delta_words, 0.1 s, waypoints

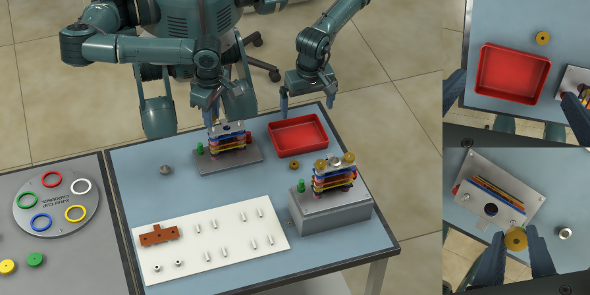R -65 1291 1278, 0 100 -1, -48 -1 -88, 24. L 171 1292 1304, -1 100 1, -96 0 -27, 108. Base. Camera 1454, -2 74 67, 100 3 0

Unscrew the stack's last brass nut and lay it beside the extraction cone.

R left 15 down 1 near 9 cw 5 close 2 L left 17 up 1 near 2 tipaway 0
